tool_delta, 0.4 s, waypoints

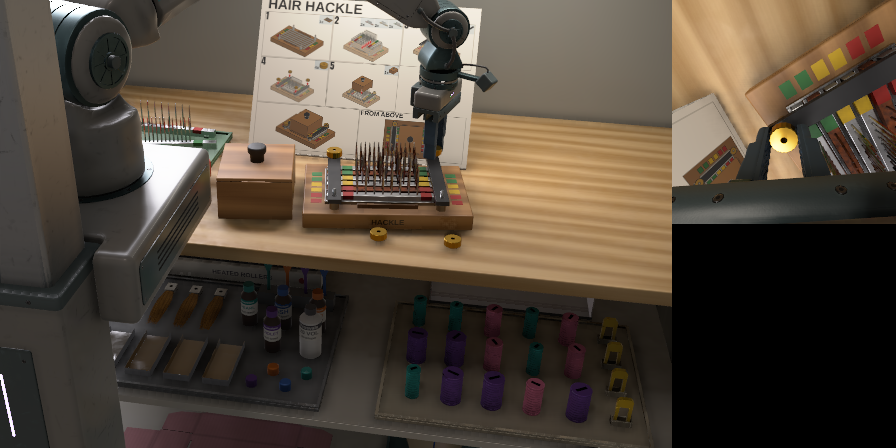R 185 644 1412, 0 100 0, -45 0 -89, 26. Base. Camera 716, 1 49 87, 100 -2 0

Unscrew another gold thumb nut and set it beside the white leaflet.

R483500479500500539474 B500500500
